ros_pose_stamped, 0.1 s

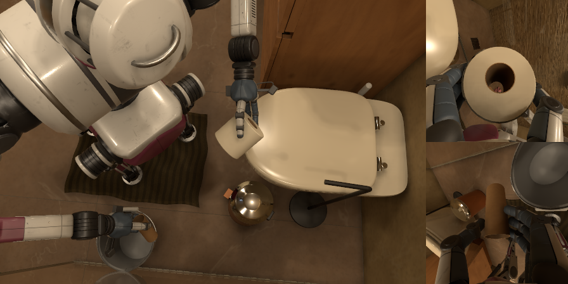R 416 -215 380, 26 39 -88, -67 -59 -46, 39, tips 0 -29 145, 23 21 146, 0 27 146, -23 21 147. L 432 210 600, 71 -57 -40, 11 -48 87, 90, tips 0 58 146, 23 -48 147, 0 -50 147, -23 -51 147. Camera 607 -61 1524, -21 18 -96, 64 77 0
right_pose: {position: {x: 0.4163, y: -0.2149, z: 0.3800}, orientation: {x: -0.890, y: 0.386, z: -0.045, w: 0.240}}
right_gripper: {position: 0.0389}
right_thumb: {thumb_x: 0.0000, thumb_y: -0.0292, thumb_z: 0.1446}
right_index: {index_x: 0.0230, index_y: 0.0209, index_z: 0.1463}
right_middle: {middle_x: 0.0000, middle_y: 0.0274, middle_z: 0.1462}
right_ring: {ring_x: -0.0230, ring_y: 0.0208, ring_z: 0.1465}
left_pose: {position: {x: 0.4321, y: 0.2100, z: 0.5995}, orientation: {x: 0.801, y: 0.244, z: 0.309, w: 0.451}}
left_gripper: {position: 0.0905}
left_thumb: {thumb_x: 0.0000, thumb_y: 0.0577, thumb_z: 0.1458}
left_index: {index_x: 0.0230, index_y: -0.0481, index_z: 0.1466}
left_middle: {middle_x: 0.0000, middle_y: -0.0505, middle_z: 0.1465}
left_ring: {ring_x: -0.0230, ring_y: -0.0514, ring_z: 0.1465}

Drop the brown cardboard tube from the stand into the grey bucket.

right_pose: {position: {x: 0.3982, y: -0.2581, z: 0.3497}, orientation: {x: -0.870, y: 0.448, z: -0.014, w: 0.206}}
right_gripper: {position: 0.0239}
right_thumb: {thumb_x: 0.0000, thumb_y: -0.0203, thumb_z: 0.1431}
right_index: {index_x: 0.0230, index_y: 0.0156, index_z: 0.1447}
right_middle: {middle_x: 0.0000, middle_y: 0.0231, middle_z: 0.1454}
right_ring: {ring_x: -0.0230, ring_y: 0.0154, ring_z: 0.1446}
left_pose: {position: {x: 0.4321, y: 0.2100, z: 0.5999}, orientation: {x: 0.801, y: 0.243, z: 0.309, w: 0.451}}
left_gripper: {position: 0.0756}
left_thumb: {thumb_x: 0.0000, thumb_y: 0.0511, thumb_z: 0.1467}
left_index: {index_x: 0.0230, index_y: -0.0448, index_z: 0.1467}
left_middle: {middle_x: 0.0000, middle_y: -0.0453, middle_z: 0.1467}
left_ring: {ring_x: -0.0230, ring_y: -0.0462, ring_z: 0.1468}
